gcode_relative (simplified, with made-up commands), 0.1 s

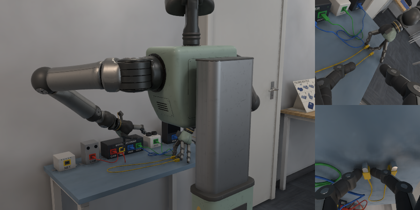R 481 -282 798, 13 48 -87, -97 25 0, 12, tips 0 -18 145, 23 102 129, 0 12 146, -23 103 129. L 483 -45 962, 13 -86 -50, -74 -42 53, 41, tips 0 30 145, 23 -100 132, 0 -28 147, -23 -101 130. Base. Camera -818 795 1423, 79 -58 -20, -59 -80 -1

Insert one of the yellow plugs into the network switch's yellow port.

T1 G91 G1 X0.1 Y0.1 Z6.6 A0.0 B0.0 C0.0 S0.0
T1 M100 (thumb) 0.0 -1.8 0.0
T2 G91 G1 X0.0 Y0.0 Z0.0 A0.0 B0.0 C0.0 S41.2
